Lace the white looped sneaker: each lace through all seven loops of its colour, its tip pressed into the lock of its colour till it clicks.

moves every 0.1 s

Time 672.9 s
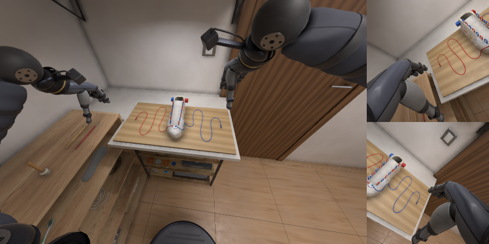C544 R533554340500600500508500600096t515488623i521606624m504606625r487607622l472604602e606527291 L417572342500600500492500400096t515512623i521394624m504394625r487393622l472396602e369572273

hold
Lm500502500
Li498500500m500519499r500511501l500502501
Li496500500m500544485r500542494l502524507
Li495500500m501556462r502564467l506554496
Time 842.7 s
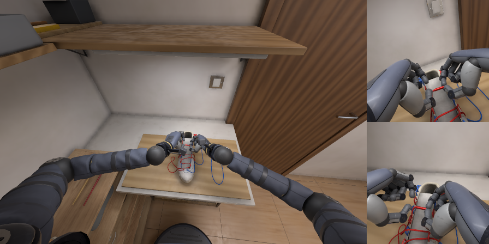C544 R507640348431571514515496599000t517537606i519552607m506544566r490541559l478540554e601609270 L499635349542586528491535407005t518467607i518439608m506457574r490460566l479461560e397598293

R502501503496500515500 L505499502507500511500
R501501502498500511500 L503500501505500508500
R500500501499500506500 L502500500503500505500
hold
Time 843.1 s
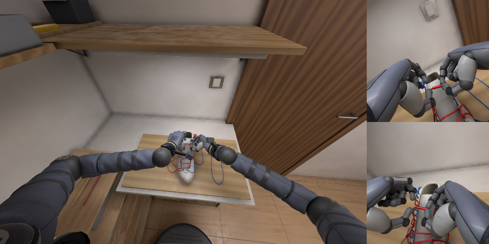C544 R506639349420559511516502599000t517537606i519552607m506544566r490541559l478540554e603609267 L500635350530588535486541410005t518467607i518439608m506457574r490460566l479461560e401598296

R500500500
hold
R500500500
L501501500500500499500
L503503500500500498500
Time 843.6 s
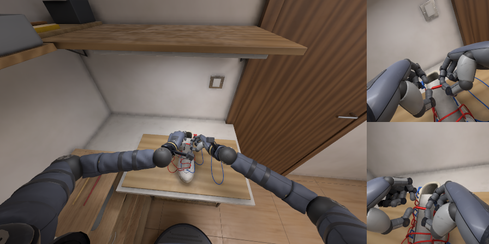C544 R507639349420559511516503599000t517537606i519552607m506544566r490541559l478540554e603609267 L500635350530588536486541410005t518467607i518439608m506457574r490460566l479461560e402599296

L505505500500499497500
L506507500500499497500
L506506500500499497500
L504504500
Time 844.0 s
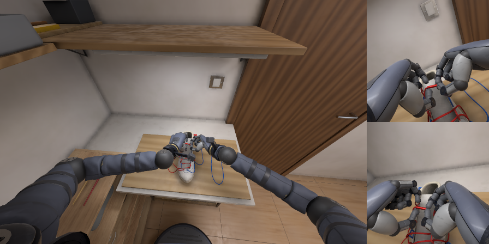C544 R507639349420559511516502599000t517537606i519552607m506544566r490541559l478540554e603609267 L502638350534587536489542410005t518467607i518439608m506457574r490460566l479461560e404601295

L502502500500500499500
hold
hold
Lt500496500i501504500
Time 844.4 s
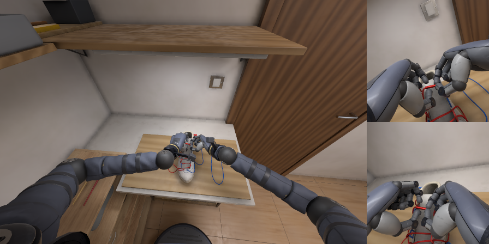C544 R507639349420559511516502599000t517537606i519552607m506544566r490541559l478540554e603609267 L503638350534587536490542410005t518467607i518439608m506457574r490460566l479461560e404602295

Lt500495500i501505500
hold
Lt500502500i500505500
Li500505500
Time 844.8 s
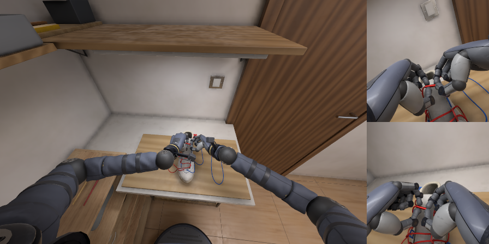C544 R507639349420559511516503599000t517537606i519552607m506544566r490541559l478540554e603609267 L503638350534587536490542410000t518465607i519445608m506457574r490460566l479461560e404602294

Li500505500
Lt500498499i500502499
Lt500496498i500502498m500500497r500500497l500500497
hold
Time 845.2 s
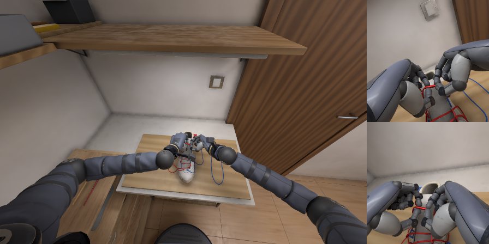C544 R507639349420559511516502599000t517537606i519552607m506544566r490541559l478540554e603609267 L503638350534587536490542410000t518465606i519447608m506457573r490460564l479461558e404602294

Lt500496499i501503499m500500497l501500497
Lm500500497r500500497l501499498
Lm500500497l501499498
Li500503498m500500497r500500497l500500498
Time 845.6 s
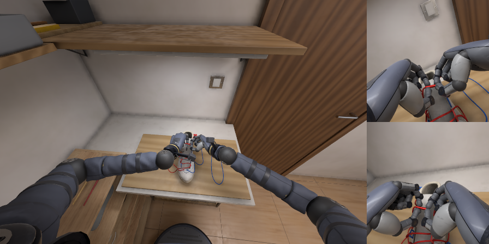C544 R507639349420559511516502599000t517537606i519552607m506544566r490541559l478540554e603609267 L503638350534587536490542410000t518464606i520447608m506456569r491460561l479460555e404602295

Ri500498499 Lm500500497r499499498l500500498
Rt500501500i500499500
Rt500499500i500501500
Rt500498500i500502500
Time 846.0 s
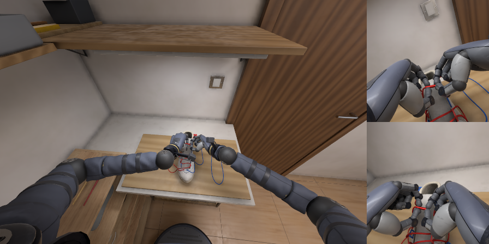C544 R507639349420559511516502599000t517536606i519553608m506544566r490541559l478540554e603609267 L503638350534587536490542410000t517464606i519447608m506456567r490459559l479460554e404602294

Rt500496501i500504500
Rt500495501i499505500
Rt500497500i499507500m500500502r500500502l500499502
Rm500501504l501498503
